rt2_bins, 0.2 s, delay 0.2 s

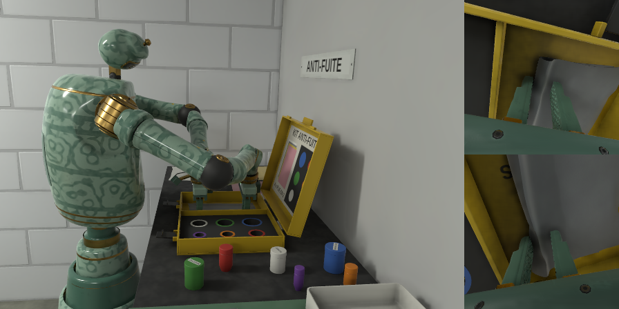R 497 -151 847, 4 18 -98, 21 96 18, 24. L 334 -113 849, 4 19 -98, 22 96 20, 24. Base. Camera 29 -1269 1328, 34 92 -22, 94 -34 2

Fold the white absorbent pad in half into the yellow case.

0 128 126 146 114 131 128 188 129 127 145 113 131 128 189 128 128 128
